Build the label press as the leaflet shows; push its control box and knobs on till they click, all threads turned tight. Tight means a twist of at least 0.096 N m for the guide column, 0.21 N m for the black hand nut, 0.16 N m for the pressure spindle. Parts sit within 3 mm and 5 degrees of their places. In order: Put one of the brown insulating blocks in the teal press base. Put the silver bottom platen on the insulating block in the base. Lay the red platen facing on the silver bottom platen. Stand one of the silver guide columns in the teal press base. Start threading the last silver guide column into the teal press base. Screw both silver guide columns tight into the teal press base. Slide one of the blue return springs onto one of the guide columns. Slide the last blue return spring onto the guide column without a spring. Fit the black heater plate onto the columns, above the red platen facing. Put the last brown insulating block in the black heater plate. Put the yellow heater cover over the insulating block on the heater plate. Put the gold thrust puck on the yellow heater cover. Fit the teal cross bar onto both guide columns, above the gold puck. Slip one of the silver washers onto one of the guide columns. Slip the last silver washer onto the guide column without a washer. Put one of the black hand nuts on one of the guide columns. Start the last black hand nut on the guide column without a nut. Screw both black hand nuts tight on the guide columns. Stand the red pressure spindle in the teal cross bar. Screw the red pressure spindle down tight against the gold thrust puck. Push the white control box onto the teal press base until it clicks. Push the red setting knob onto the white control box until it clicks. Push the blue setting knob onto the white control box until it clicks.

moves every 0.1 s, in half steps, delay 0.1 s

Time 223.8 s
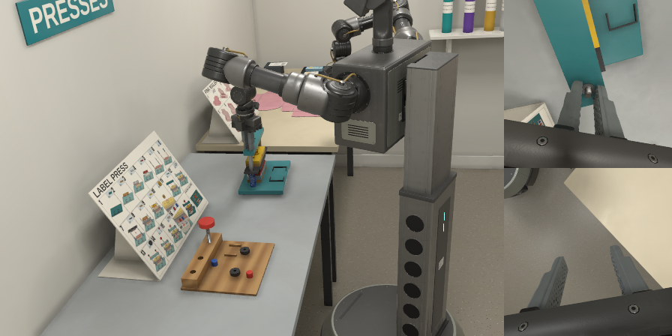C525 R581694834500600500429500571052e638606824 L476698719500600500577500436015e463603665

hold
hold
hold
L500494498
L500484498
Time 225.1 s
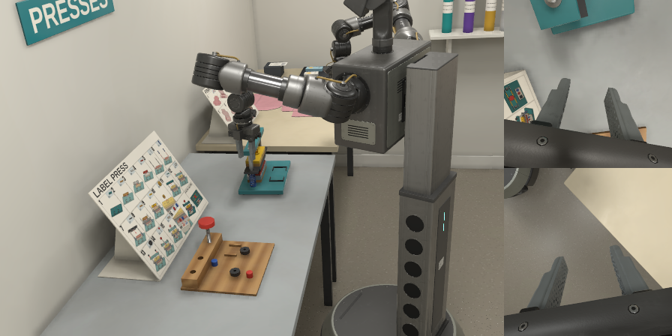C525 R581694834500600500429500571052e638606824 L474698692500600501581501441042e457601643

L494540383500494498500
L492540381498492500500
L492542381498492500500e507534390
L492542383500492500500e516534379
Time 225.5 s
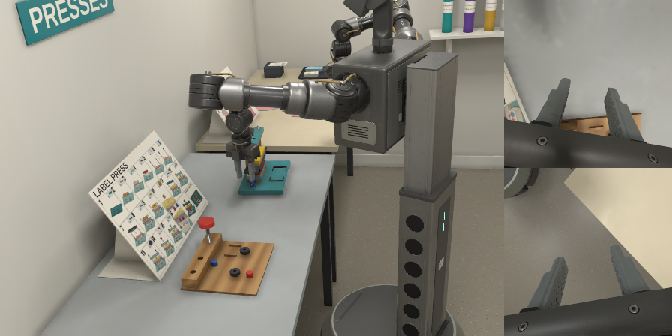C525 R581694834500600500429500571052e638606824 L473707668500600500583500445042e455609619

L492540383500494500500
L494540383500494500500e539554371
L492542381498492500500e552562366
L492540383498492502500e563556371
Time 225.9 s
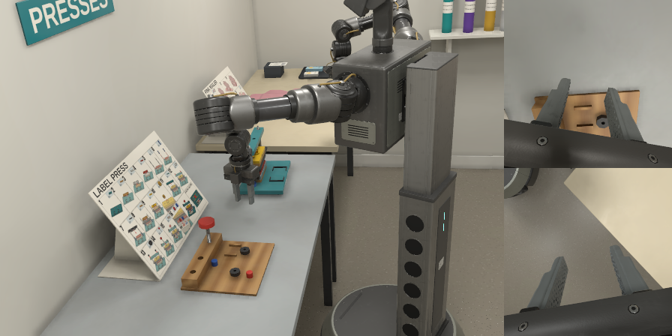C525 R581694834500600500429500571052e638606824 L471715643501600501586500449042e461618592

L492540385500492502500e572548382
L494540387500494500500e582538391
L494542401498494500500e575530416
L494548427
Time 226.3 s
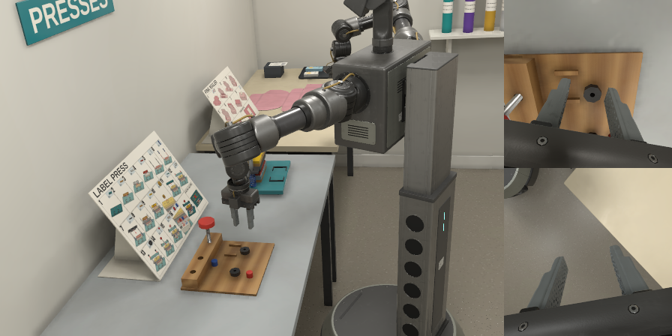C525 R581694834500600500429500571052e638606824 L470724619501600501589500454042e476628567

L495546459
L497538484500498500500
L498522498
L502510500
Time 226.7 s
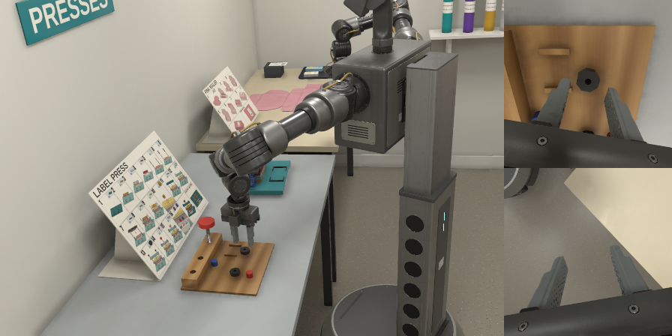C525 R581694834500600500429500571052e638606824 L469733611500600500589500455042e482632560

hold
hold
hold
hold
hold
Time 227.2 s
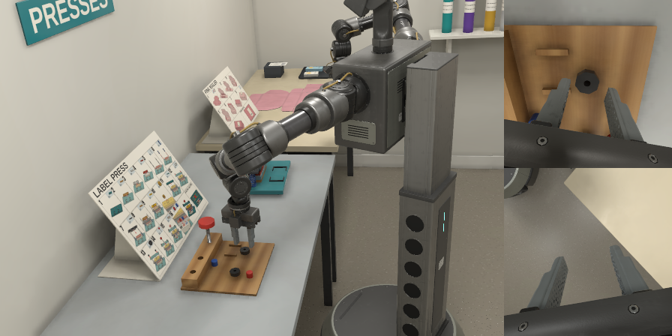C525 R581694834500600500429500571052e638606824 L469733611500600500589500455042e482632561

L500500502
L500500504
hold
hold
hold
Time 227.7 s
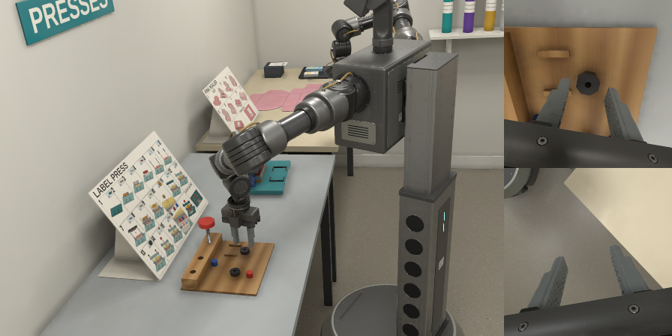C525 R581694834500600500429500571052e638606824 L469733612500600500589500455042e481632561

L500506498
L498516496498502502500
L498526496
L500530500
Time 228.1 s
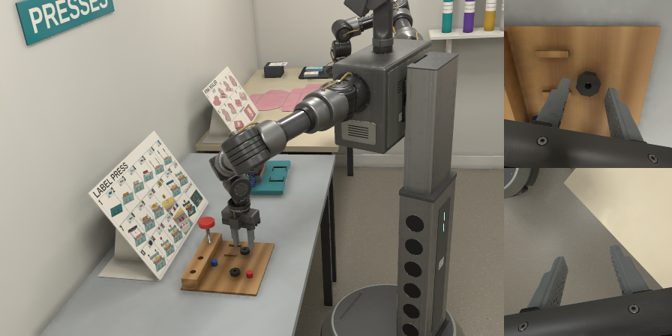C525 R581694834500600500429500571052e638606824 L469736611500600500589500455042e481632562

L502526500e497510506
L500520500
L500510498
hold
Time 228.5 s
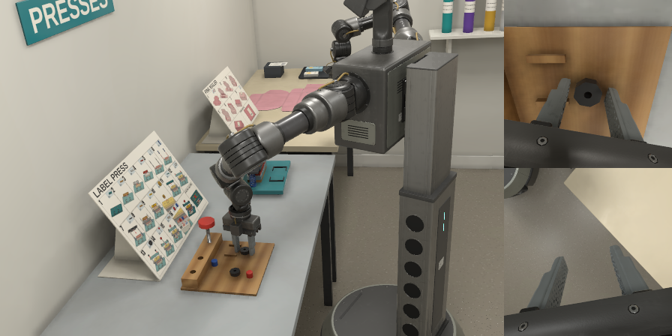C525 R581694834500600500429500571052e638606824 L469741611500600499589500454042e479634564

hold
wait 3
L502500498
hold
hold
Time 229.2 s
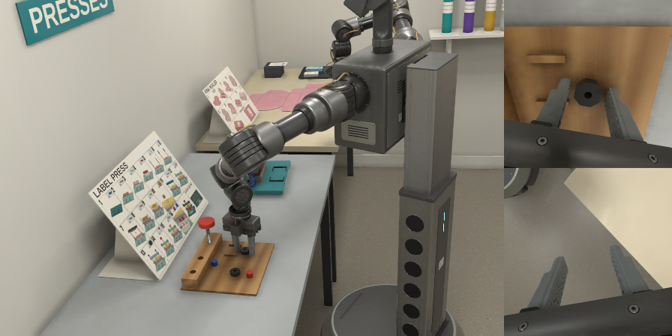C525 R581694834500600500429500571052e638606824 L469741611500600499589500454042e479634564

hold
L500500500500500500460
L500500500500500500460
L500500500500500500460
L500500500500500500469
hold
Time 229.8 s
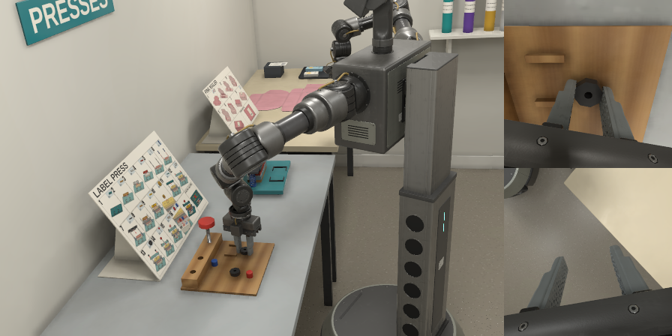C525 R581694834500600500429500571052e638606824 L469741611500600499589500454029e479634564

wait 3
L500486500
L500470504
L504452520
L508438545
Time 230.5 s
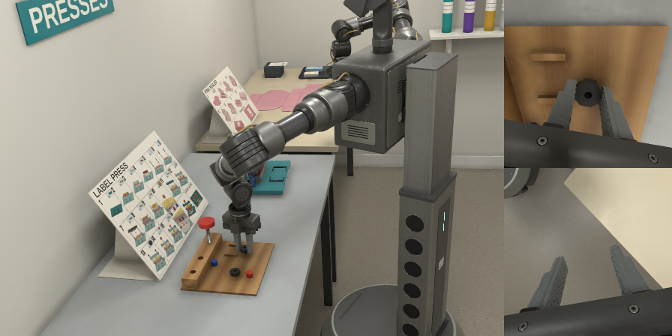C525 R581694834500600500429500571052e638606824 L469738611499600500589500454028e480633563

L515436580
L519442608500498498500
L522450618
L522450622
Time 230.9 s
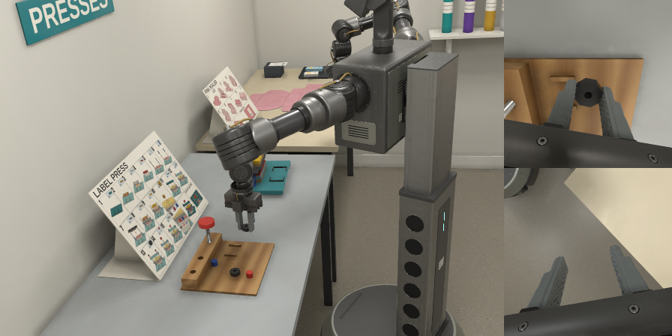C525 R581694833500600500429500571052e638606824 L472725626499600500589501455028e472631571

Re502500500 L522450618e430458637
L524448620e441438648
L524448618e459430649
L522450618500498500500e474440640
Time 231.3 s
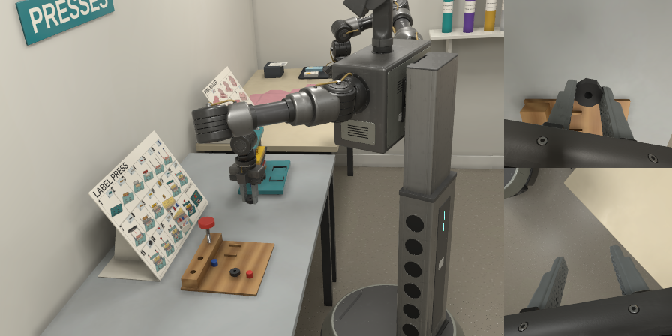C525 R581694833500600500429500571052e638606824 L476715652500600500589500455028e457623600

L522450618e488448636
L522448620
L522448618
L522448618e522438616
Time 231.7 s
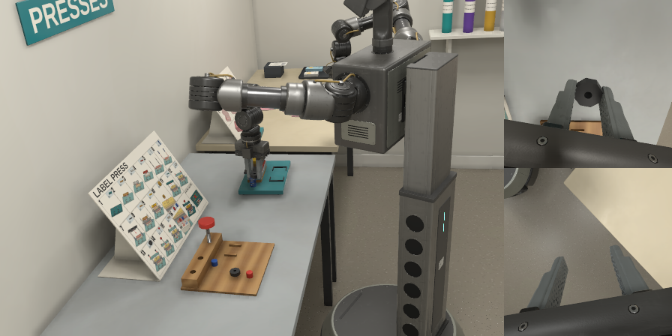C525 R581694834500600500429500571052e638606824 L481704677499600499590500456028e454611629

L524450620e532436615
L522450620502498500500e537446604
L518456622
L514460622
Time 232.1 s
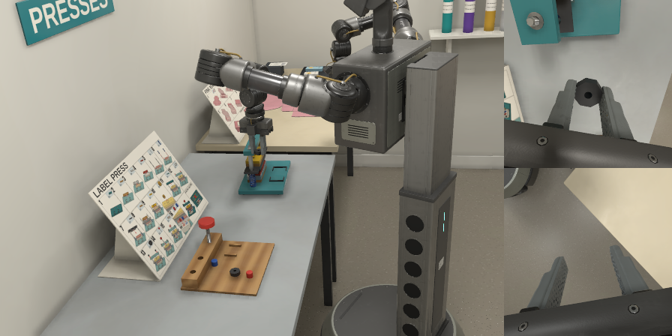C525 R581694834500600500429500571052e638606824 L486693702500600499590500456028e460599653

L509470625500500500500
L503478627
L497488630
L493494632502498500500e568506600
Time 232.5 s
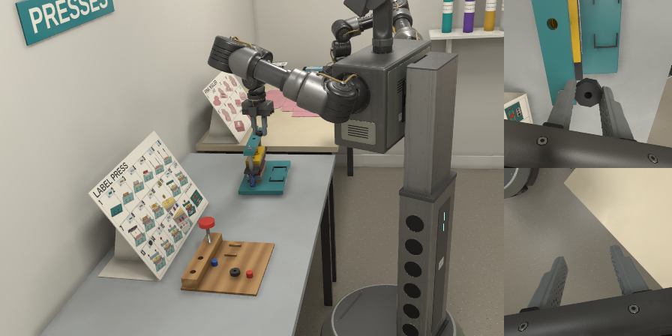C525 R581694834500600500429500571052e638606824 L488687728500600499590500457028e470596674

L491500632
L489502628
L489510609
L490520588
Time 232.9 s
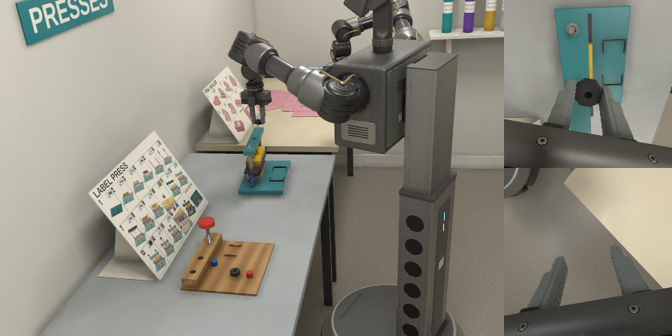C525 R581694834500600500429500571052e638606824 L486686756501600499591499458028e486600696

L494526552
L494528518
L494520499
hold
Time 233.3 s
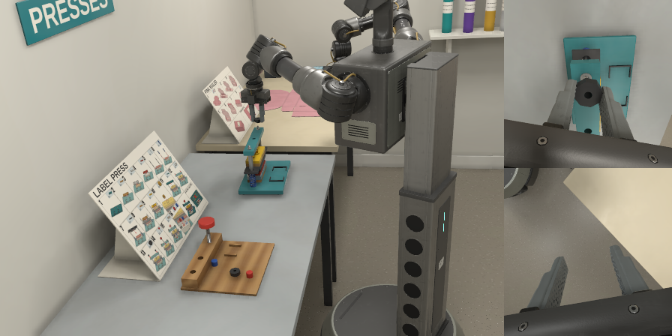C525 R581694834500600500429500571052e638606824 L486690768500600500591500458028e498607708

hold
hold
L500500500
L498504500
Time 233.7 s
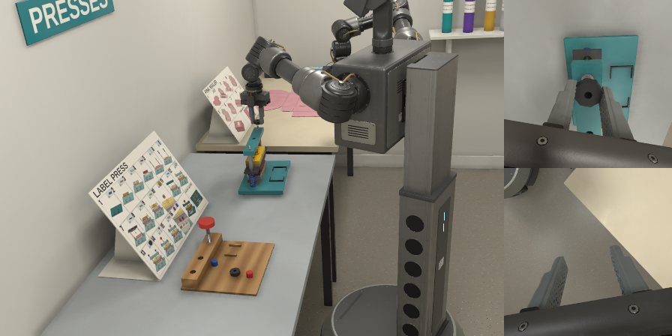C525 R581694834500600500429500571052e638606824 L485692768500600500591500458028e497608708

L498508500500498500500
L500510502
L500510502
L502510500
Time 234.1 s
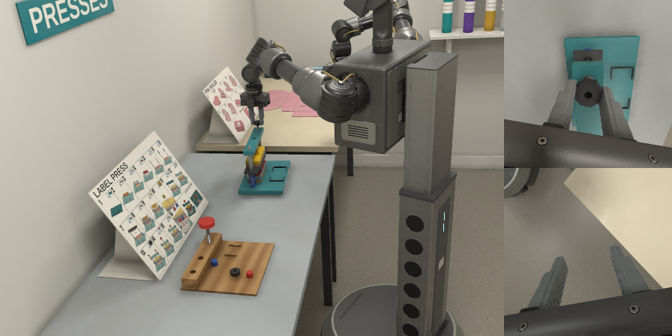C525 R581694834500600500429500571052e638606824 L485693768500600500591500458028e498609708

L500510500
L500510498
L500510498
hold
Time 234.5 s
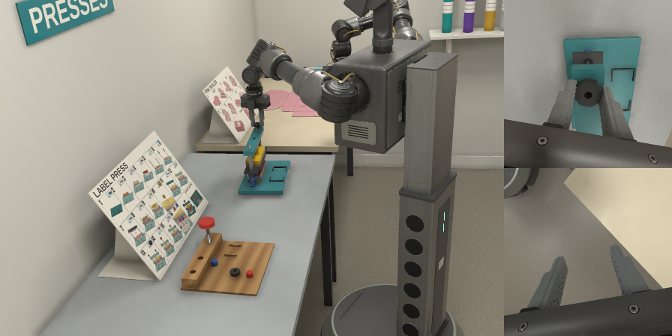C525 R581694834500600500429500571052e638606824 L485695768500600500591500458028e498611708

hold
L500500500
hold
hold
hold
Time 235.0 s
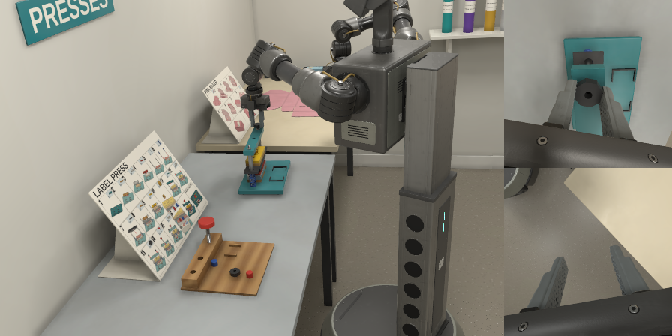C525 R581694834500600500429500571052e638606824 L485696768500600500591500458028e498611708

L500500500500500500514
hold
hold
hold
L500494498
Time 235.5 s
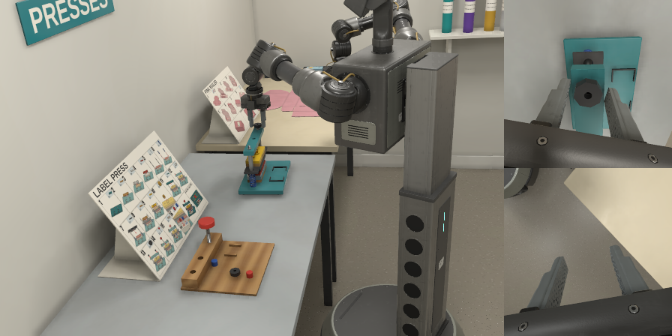C525 R581694834500600500429500571052e638606824 L485696768500600500591500458042e498611709

L500484498
L499470492
L498456472500496500500
L493454439500492500500
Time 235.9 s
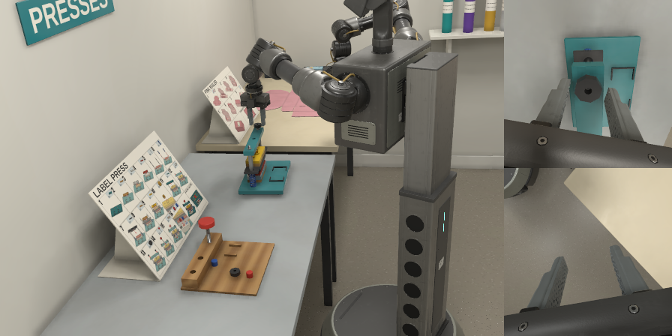C525 R581694834500600500429500571052e638606824 L485693768500600500591500458042e497609708

L486470404500486500500e412448408
L481490376500484500500e405454391
L481500366500482500500e410468384
L485504368500482498500e419486387
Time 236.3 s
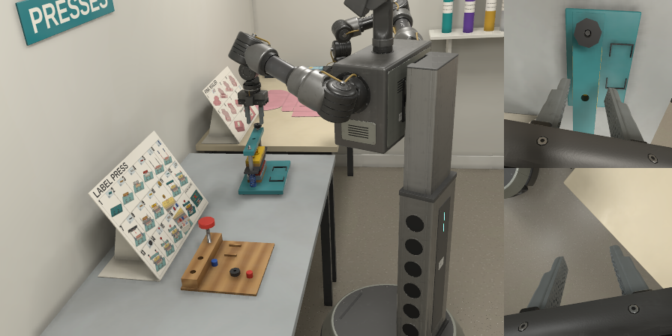C525 R581694834500600500429500571052e638606824 L482686750499600500594501466042e481599691

L485508368498482498500e428496385
L485514370498482500500e439504390
L483520370498482500500e447508389
L483526370498482498500e453514388
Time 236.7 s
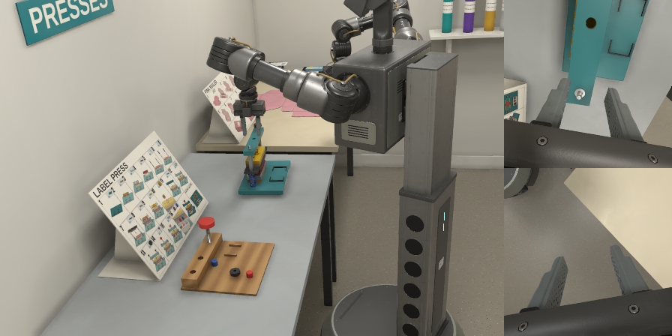C525 R581694834500600500429500571052e638606824 L479688723499600500598501479042e466597667

L483532370498482498500e461520388
L485536370498482500500e468524387
L485536374500484500500e476528386
L485536374500484500500e482530380
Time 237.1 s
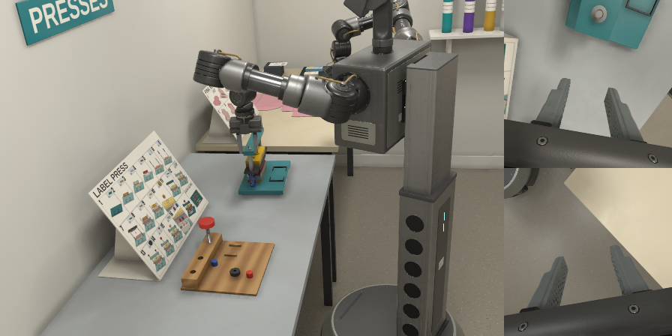C525 R581694834500600500429500571052e638606824 L476694696499600500600501491042e458601643

L485536374498484500500e490532379
L485536374498482500500e500536378
L485536374498482500500e509540370
L485536374500484500500e523540368
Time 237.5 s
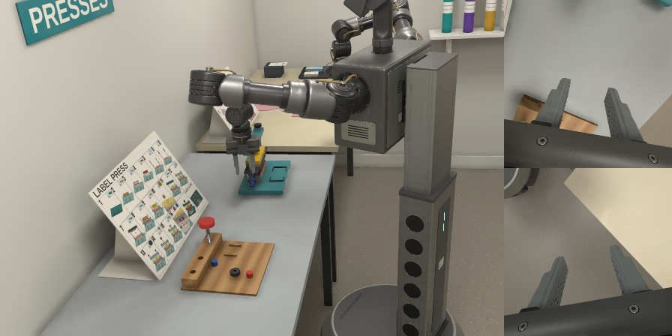C525 R581694834500600500429500571052e638606824 L472702670499600500600501504042e455608617

L485536374500484500500
L485536376500482500500
L485536376498482500500
L483536374498484500500
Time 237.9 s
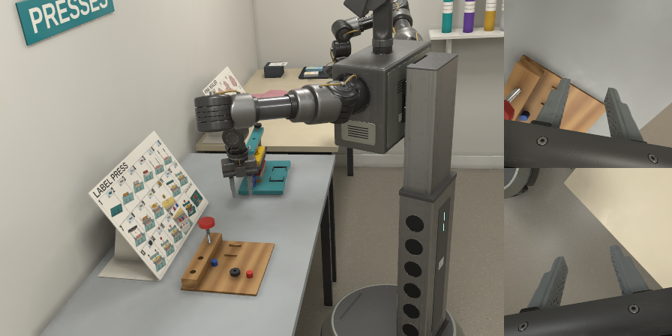C525 R581694834500600500429500571052e638606824 L470708647500600500599500514042e463617588

L485534376500484500500
L485536376500482500500
L485536376498482500500
Re502500500 L485536376498484502500e591528423
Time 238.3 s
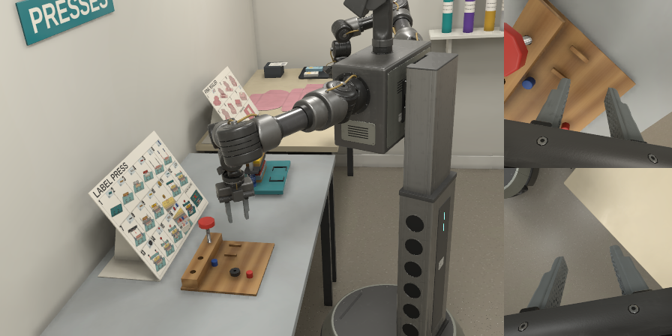C525 R581694834500600500429500571052e638606824 L466717617500600500596500528042e480629562

L485536376498484502500e582506437
L484536384498484502500e568498454
L485540412500488502500e547506472
L491544445500492500500e521506488
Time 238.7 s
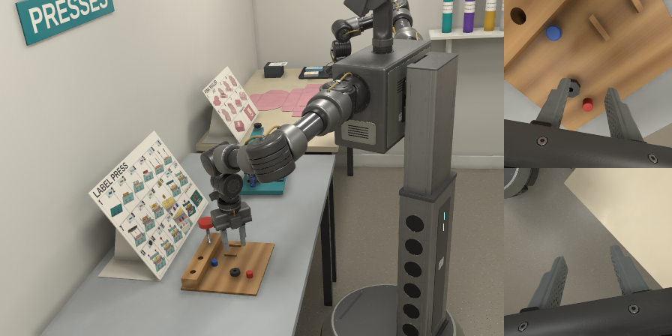C525 R581694834500600500429500571052e638606824 L463724594500600500593500538042e498632549

L494540475e500502500
L497530494e490496505
Le494498503
hold
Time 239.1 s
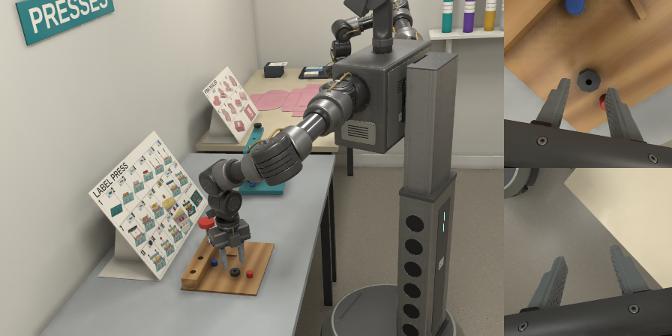C525 R581694833500600500429500571052e638606824 L462732584500600500591500542042e499633548

L500500502
hold
L500500500
L500502500
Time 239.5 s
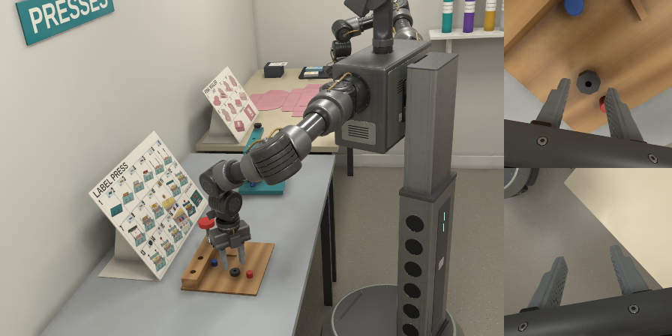C525 R581694833500600500429500571052e638606824 L462733584500600500591500542042e499633548

L502510500500506502500
L502520500502510502500
L502528500502510500500
L500530500
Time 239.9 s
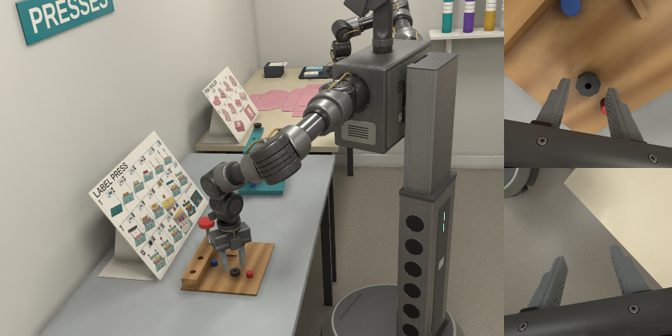C525 R581694834500600500429500571052e638606824 L462735584499600500592501540042e499633548

L500526498
L500516500
L500508500
L500502500
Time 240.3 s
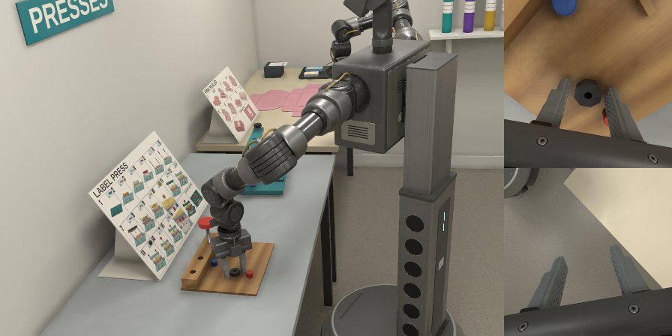C525 R581694834500600500429500571052e638606824 L462741584500600500593500537042e496633550

hold
hold
L500500500500500500460
L500500500500500500460
L500500500500500500460
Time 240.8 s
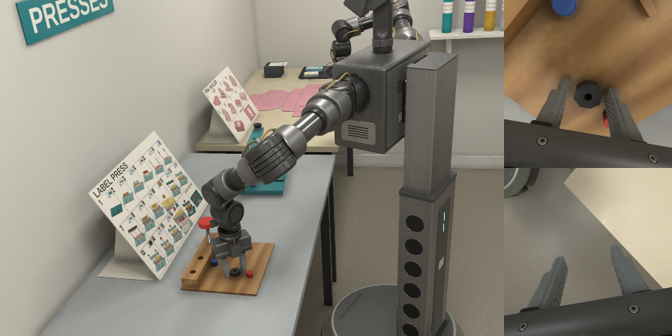C525 R581694834500600500429500571052e638606824 L462741584500600500593500537042e496633550

L500500500500500500469
hold
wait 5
R489498493500488500493 L500488500
R475498484500474500500 L502472502
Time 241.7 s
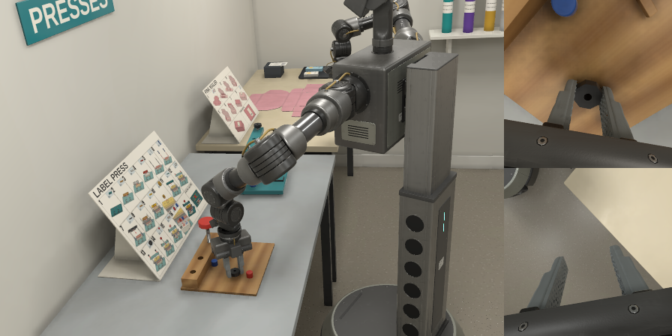C525 R581694834500600500429500571052e638606824 L462741584500600500593500537028e496633550

R454496470500454500500 L503454516
R439496457500436500500 L505444539
R426494451500424500500e428476496 L506446573
R424494449500422500500e422474491 L509456601
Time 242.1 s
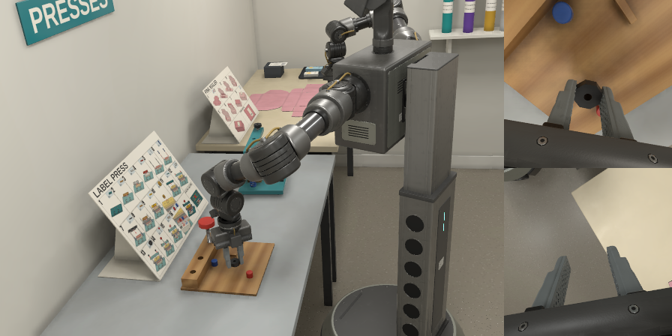C525 R573693828500600500411500545045e630604824 L463732588499600501593501537028e498632548

R422494449500420500500e419474487 L512460617
R424496449500422500500 L512460617
R424494449500422500500 L512460617500502500500
R426494449500422500500 L514460616
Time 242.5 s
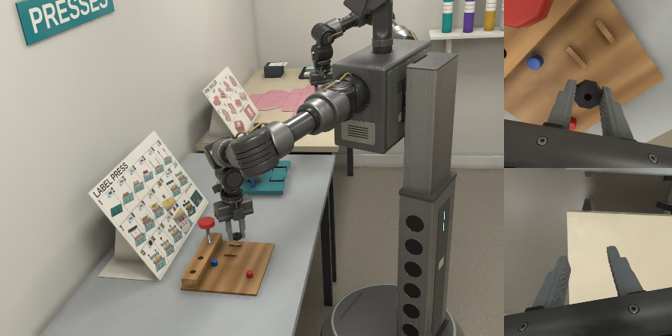C525 R556692817500600501401500489045e613599822 L465723611499600500593501537028e485631558

R424494449498420502500 L514460618
R422494449498420502500e422482469 L514460620500500498500e420468610
R424494449500420500500 L514460620e427452622
R426494449500420500500 L512460615e439440625
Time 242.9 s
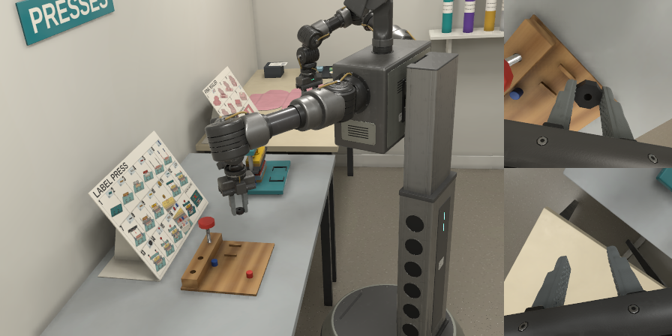C525 R540691806500600500423500437045e596596816 L467715635499600500593501536028e467627579

R424492447500420500500 L512460615e451446624
R424492449500420502500 L514460618e463450625
R424496449500420502500 L514462618500502500500e475444628
R424494449500420500500 L512458617e487444625
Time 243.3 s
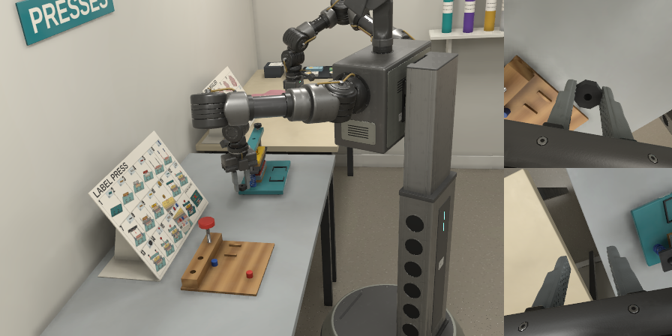C525 R524690795500600500470500405045e579593807 L470707660499600500593501536028e456616606

R424492447500420500500 L512458617e498450620
R424494447500420500500 L514460618
R424492449500420502500e435506438 L512460615
R424494447500420502500e439510439 L514460618502502500500
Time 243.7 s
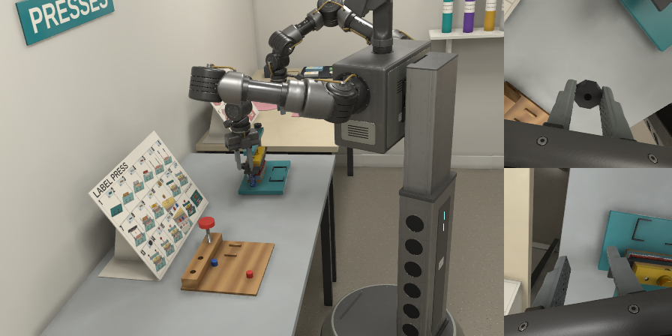C525 R509689784500600500527500404045e565591794 L472698684499600499593501536028e455605632

R426496449500422500500 L514460616
R428496452500424500500e444512427 L514462614
R441496461500436500500e457518442 L510476597
R455502468500452502500e468518457 L507494577
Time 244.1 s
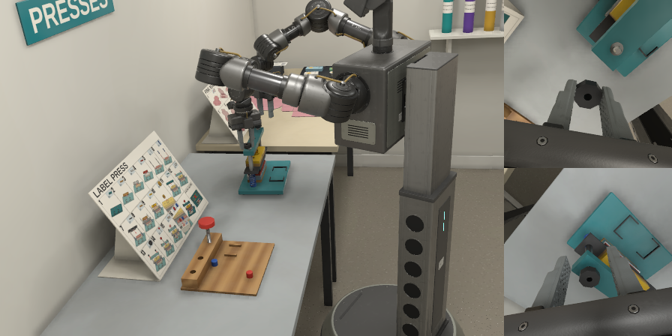C525 R494688775501600500571500429045e552593779 L475691706499600500594501535028e460600654

R468520479500466502500e474526474 L506510545
R479536486500478500500e479538486 L503520516
R491540493500490500500 L500518502
R496532496
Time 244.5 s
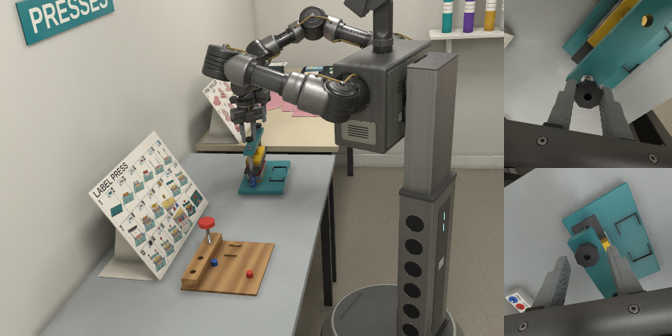C525 R485691769500600500590500457045e546599772 L477691719499600500594501535028e463601664

R500518500
hold
hold
hold
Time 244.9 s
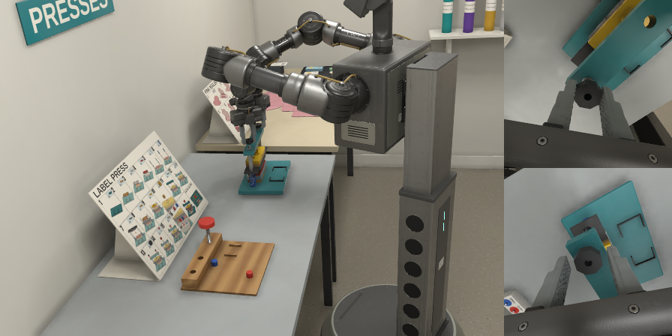C525 R485696768500600500591500458045e545603773 L476692719499600500594501535028e463602664

hold
L498502500
L498506500500500498500
L500510500
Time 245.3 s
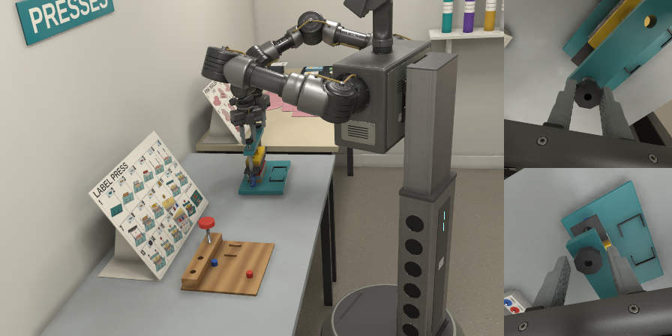C525 R485696768500600500591500458045e545602773 L476692719499600500594501535028e463602664

L500510500
L500510500
L500510500
L500510498
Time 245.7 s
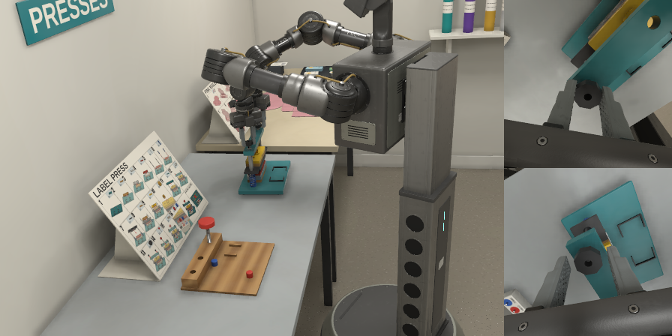C525 R485696768500600500591500458045e545602773 L476694719500600500594500535028e462603664

L500508500
L500506500
L500502500
hold
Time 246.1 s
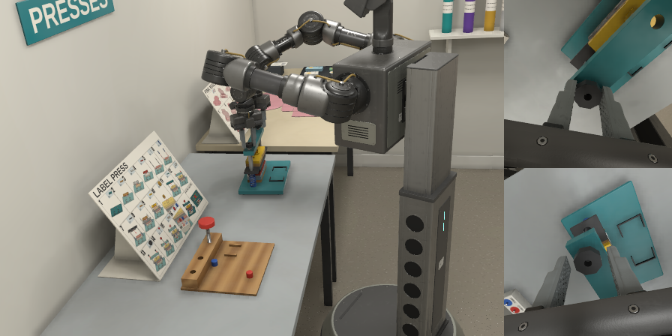C525 R485695768500600500591500458045e545602773 L476696719500600500594500535028e462605664

hold
R500502500502500500480 L500502500498502500505
hold
R500500500500502500500
L500504500498504498500
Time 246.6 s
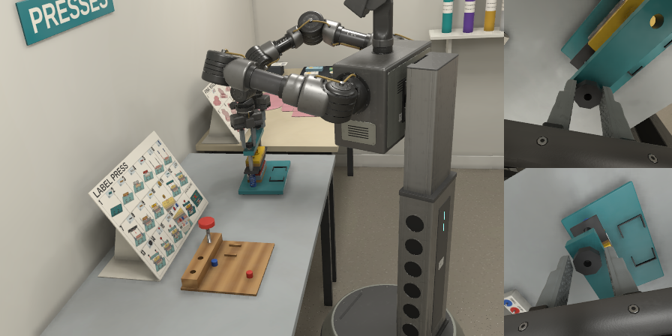C525 R485696768500600500591500458039e545602773 L476696719500600500594500534029e462605664

R500500502500508500500 L500504500498508500500
R500500500500512500500 L500504500498512500500
R500500500500514500495 L500504500500514500500
R500500500500514500500 L500502500500516500500
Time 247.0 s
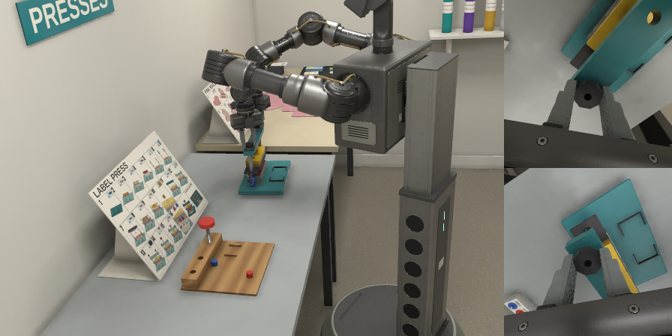C525 R485696768500600500588500452029e544603773 L476696719500600500596500528029e462604664

R500500500500516500500 L500502500498516500500
R500500500500522500500 L500502500498522500500
R500500500500556500500 L500504500500556500500e506486504
R500500500500590500500 L500504500500590500500
